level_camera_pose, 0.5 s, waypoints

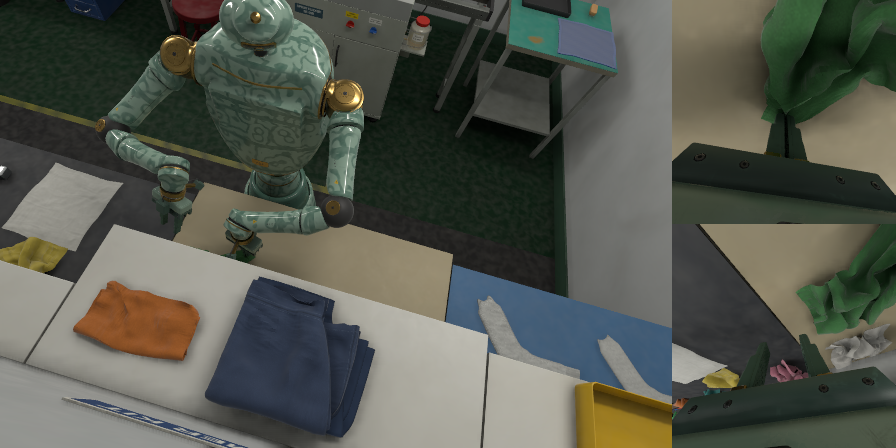R -406 1070 520, -23 91 -36, 84 0 -55, 43. L -181 1184 487, -1 100 -2, -85 0 52, 2. Base. Camera 1198, 9 89 46, 99 -10 0
R399767380477591464584500445043 L455796372499600498415500552002 B500500500

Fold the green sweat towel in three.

R403770375478589461586499450043 L456794372497600496417500556029
